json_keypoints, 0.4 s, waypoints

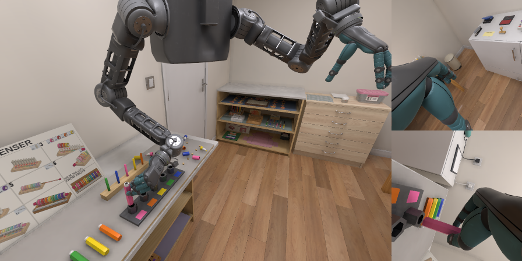R 200 -406 125, -30 -87 -39, 94 -33 1, 7, tips 16 30 124, 16 60 125, 7 45 64, -10 43 57. L 543 168 477, 0 0 -100, -100 0 0, 96, tips 15 12 123, 21 -106 124, 4 -106 125, -13 -107 122. Base. Camera 712 -473 570, -75 50 -43, 56 83 -1
{"right": {"points": [236.4, -302.3, 172.0, 187.2, -401.9, 124.7, 212.7, -411.0, 125.0], "thumb": [16.0, 30.1, 124.5], "index": [15.6, 59.7, 125.5], "middle": [6.7, 44.8, 63.6], "ring": [-10.1, 43.0, 56.7]}, "left": {"points": [542.8, 168.3, 597.4, 484.7, 168.3, 477.5, 600.7, 168.3, 477.4], "thumb": [15.1, 12.0, 123.1], "index": [21.1, -105.7, 124.2], "middle": [4.0, -106.2, 125.3], "ring": [-12.5, -106.9, 121.5]}, "base": [0.0, 0.0, 0.000]}

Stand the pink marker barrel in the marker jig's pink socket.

{"right": {"points": [237.0, -302.4, 161.8, 191.6, -403.0, 113.7, 210.4, -409.6, 113.9], "thumb": [16.6, 37.7, 122.5], "index": [16.7, 52.1, 123.1], "middle": [6.6, 44.8, 63.8], "ring": [-10.0, 42.2, 56.4]}, "left": {"points": [542.8, 168.3, 597.5, 484.8, 168.2, 477.5, 600.8, 168.4, 477.5]}, "base": [-0.1, 0.2, 0.000]}
